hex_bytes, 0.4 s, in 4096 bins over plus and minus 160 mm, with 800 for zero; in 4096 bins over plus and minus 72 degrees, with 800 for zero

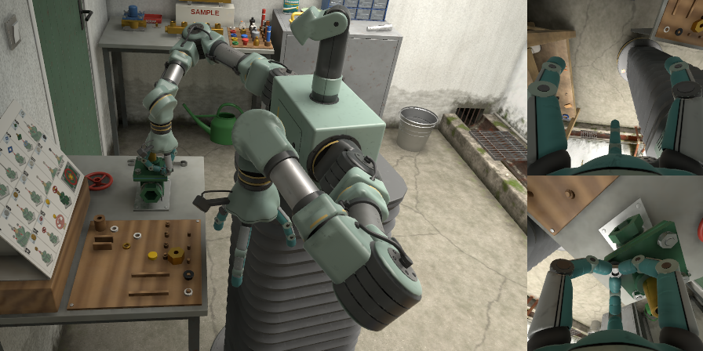R -241 852 1200, 0 100 0, -54 0 84, 12, tips 0 -13 131, 12 7 132, -13 7 132. L 25 601 627, 0 100 0, -73 0 68, 142, tips 0 82 147, 71 -41 147, -71 -41 147. Base. Camera 967, 5 57 82, 100 -9 0

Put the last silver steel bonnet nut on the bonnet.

8058097F2800800800E4980079283489E85685A76185685C7FE8037FF800800800000800800800800800800800800800800800800
